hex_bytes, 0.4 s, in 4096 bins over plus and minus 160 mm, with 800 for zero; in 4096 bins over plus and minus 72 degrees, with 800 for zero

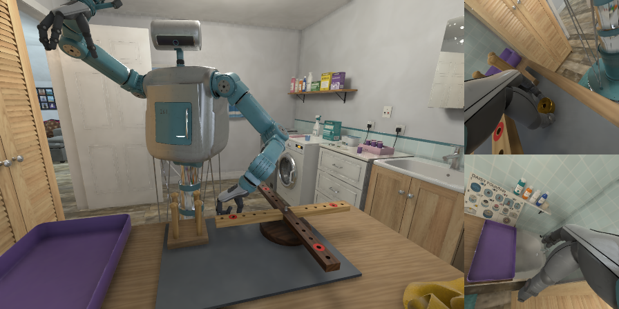R -449 -139 643, 0 100 0, -35 0 -94, 96, tips 15 -12 123, 21 106 124, 4 106 125. L -9 400 648, 0 100 0, 100 0 -2, 20, tips 15 -23 124, 16 -71 125, 6 -44 74. Base. Camera 431, 0 25 97, 100 0 0

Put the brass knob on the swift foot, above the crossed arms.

8008008008008008000008008008008008008008008008007EC88A6027FE7FE72FF9E80D79C7F280D86F7F28017FF7C4800800800
